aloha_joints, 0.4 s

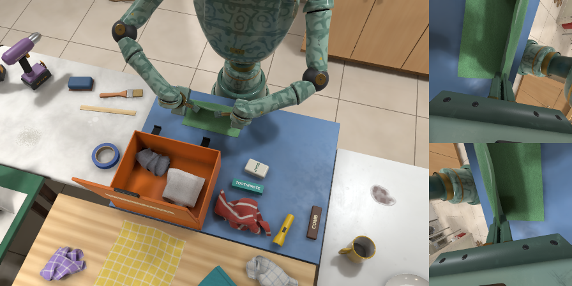R joints 63 35 -91 88 124 -96 -9, 340 -151 62, -49 18 -85, 86 0 -50, 3. L joints 50 18 -70 80 116 -114 6, 347 51 64, -49 -18 -85, -87 0 50, 3. Torso joints 410. Base. Camera 1173 196 1368, -46 -14 -88, -25 97 -2
[0.868, 0.316, -1.227, 1.393, 2.033, -1.993, 0.104, 0.03, 1.094, 0.618, -1.595, 1.532, 2.171, -1.667, -0.160, 0.03, 0.410, 0.000, 0.000, 0.000]

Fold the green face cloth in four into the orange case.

[0.889, 0.235, -1.215, 1.172, 2.087, -2.031, -0.001, 0.00, 1.086, 0.534, -1.594, 1.335, 2.266, -1.740, -0.238, 0.00, 0.410, 0.000, 0.000, 0.000]
